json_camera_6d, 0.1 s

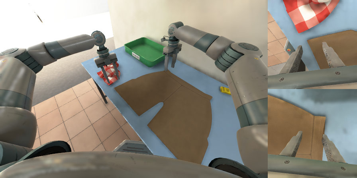R 283 -171 712, 12 74 67, 86 -41 30, 62. L -144 -67 629, 19 79 58, 86 -42 29, 62. Base. Head 5 52. Camera 534, 0 -61 -79
{"right": {"position": [0.283, -0.171, 0.712], "rotation": [-0.495, -0.536, 0.684, 0.860, -0.413, 0.299], "gripper": 0.062}, "left": {"position": [-0.144, -0.067, 0.629], "rotation": [-0.471, -0.442, 0.764, 0.861, -0.418, 0.289], "gripper": 0.062}, "base": [0.000, 0.000, 0.000], "head": [0.089, 0.909]}

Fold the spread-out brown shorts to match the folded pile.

{"right": {"position": [0.275, -0.174, 0.726], "rotation": [-0.582, -0.469, 0.665, 0.800, -0.480, 0.361], "gripper": 0.059}, "left": {"position": [-0.120, -0.055, 0.632], "rotation": [-0.545, -0.346, 0.764, 0.801, -0.484, 0.353], "gripper": 0.059}, "base": [0.000, 0.000, 0.000], "head": [0.089, 0.909]}
